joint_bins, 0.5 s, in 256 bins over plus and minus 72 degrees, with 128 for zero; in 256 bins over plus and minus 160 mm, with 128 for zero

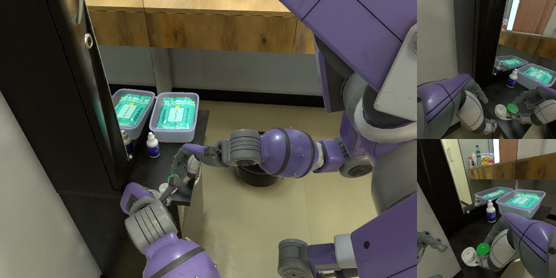R joints 21 16 -8 131 -16 -66 89, 482 -208 23, 54 35 -77, 55 -83 0, 15, tips 15 26 124, 15 68 125, 6 45 63, -10 42 56. L joints 65 12 -44 101 39 -59 41, 508 -125 49, -22 -61 -76, -94 34 0, 24, tips 15 -20 124, 15 -74 125, 6 -43 75, -10 -41 66. Torso joints 202. Camera 314 318 661, 11 -73 -68, -99 -13 -2

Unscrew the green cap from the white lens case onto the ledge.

126 128 128 127 127 131 129 1 128 128 128 128 128 128 128 128 128 128 128 128 130 129 125 127 128 131 130 63 128 128 128 128 128 128 128 128 128 128 128 128 128
